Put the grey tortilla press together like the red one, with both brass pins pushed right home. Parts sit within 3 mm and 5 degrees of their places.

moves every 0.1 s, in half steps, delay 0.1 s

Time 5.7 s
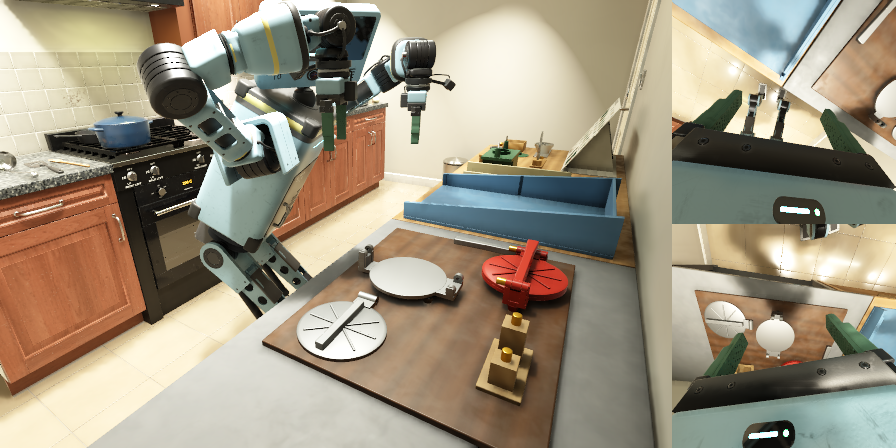C523 R500541453500600500523500597110e430507428 L555553524500600500478500402110e545512599

hold
B500499497
B501497489
B503494477
B505491465
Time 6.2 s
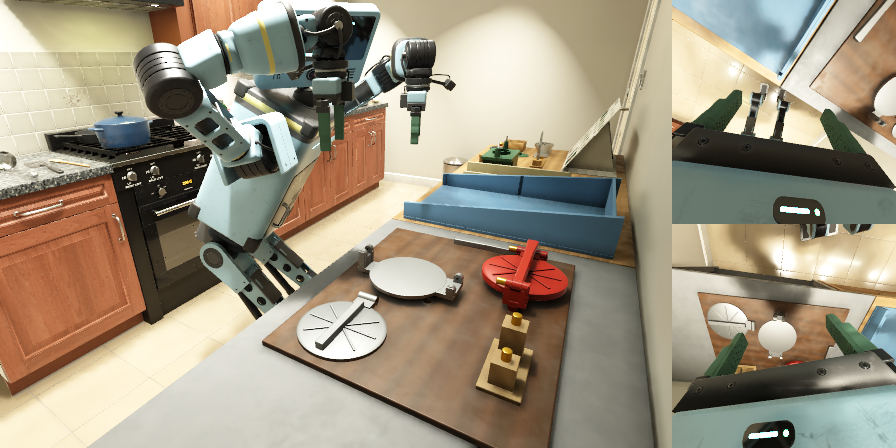C523 R498541451500600500525500597110e428507428 L554553521500600500476500403110e546512597

B506489455
B506487447
B507484439
B508482433
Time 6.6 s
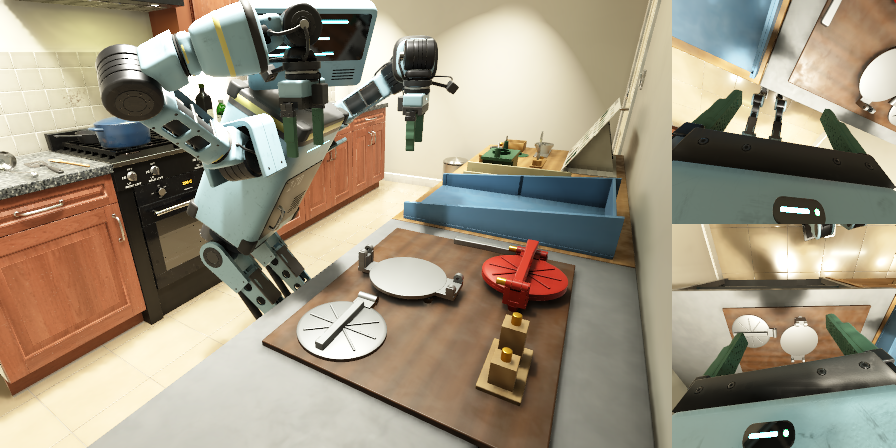C523 R483541438500600500539500592110e412507426 L549553499500600500462500407110e551512579

B509481428
B509481425
B508481423
B508480424
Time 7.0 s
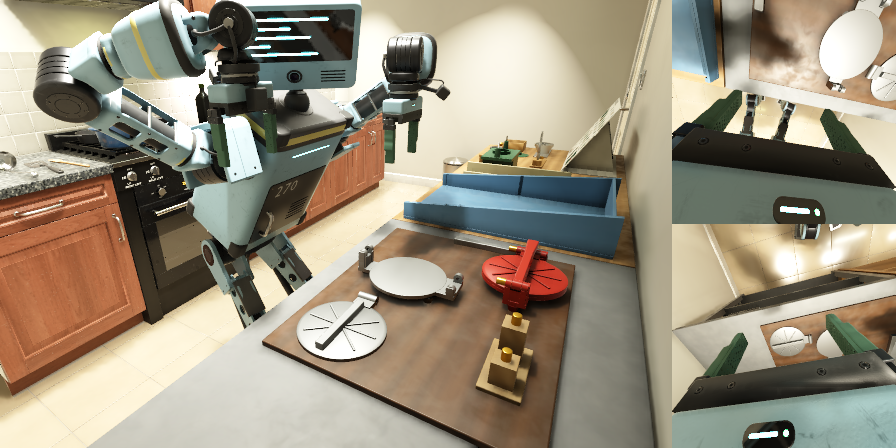C523 R456541423500600500558500581110e386507427 L535553468500600500443500418110e555512546

B509481426
B508482430
B507484436
B507486444
